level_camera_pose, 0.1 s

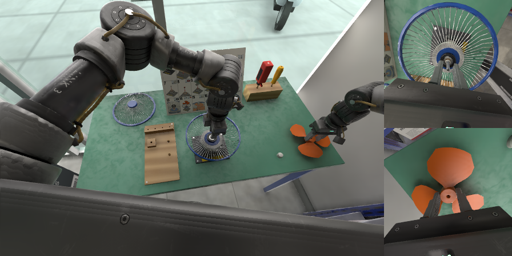R 567 652 351, 0 100 0, -100 0 2, 38. L 86 553 324, 0 100 0, 14 0 -99, 24. Camera 697, 0 85 53, 100 0 0
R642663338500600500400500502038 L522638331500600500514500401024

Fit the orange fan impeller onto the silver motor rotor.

R639657337500600499400500502028 L521632331500600500514500401024
